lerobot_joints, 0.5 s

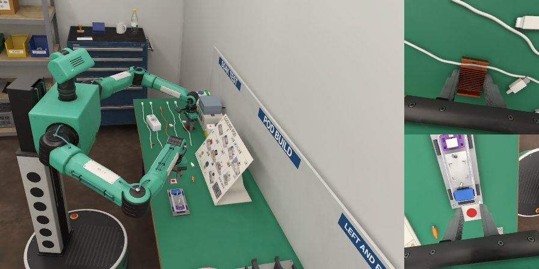R joints 79 30 -84 105 81 -93 -30, 543 -80 88, 0 0 -100, -97 -25 0, 29. L joints 78 66 -90 81 -93 78 -139, 601 536 15, -1 0 -100, -44 90 1, 41. Torso joints 583. Base. Camera 587 -1340 1167, 5 84 -54, 100 1 10
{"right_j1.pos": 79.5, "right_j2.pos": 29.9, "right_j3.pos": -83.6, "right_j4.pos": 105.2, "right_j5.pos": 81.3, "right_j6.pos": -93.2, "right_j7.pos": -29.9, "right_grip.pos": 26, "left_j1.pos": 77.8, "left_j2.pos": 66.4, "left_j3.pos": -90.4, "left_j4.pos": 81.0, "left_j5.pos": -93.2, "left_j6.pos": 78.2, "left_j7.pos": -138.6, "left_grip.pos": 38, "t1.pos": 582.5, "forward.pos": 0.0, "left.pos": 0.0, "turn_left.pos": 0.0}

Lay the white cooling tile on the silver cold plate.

{"right_j1.pos": 77.7, "right_j2.pos": 35.9, "right_j3.pos": -84.6, "right_j4.pos": 101.9, "right_j5.pos": 79.6, "right_j6.pos": -90.2, "right_j7.pos": -38.8, "right_grip.pos": 23, "left_j1.pos": 77.8, "left_j2.pos": 66.4, "left_j3.pos": -90.3, "left_j4.pos": 80.9, "left_j5.pos": -93.2, "left_j6.pos": 78.2, "left_j7.pos": -138.7, "left_grip.pos": 32, "t1.pos": 581.9, "forward.pos": 0.0, "left.pos": 0.1, "turn_left.pos": 0.0}
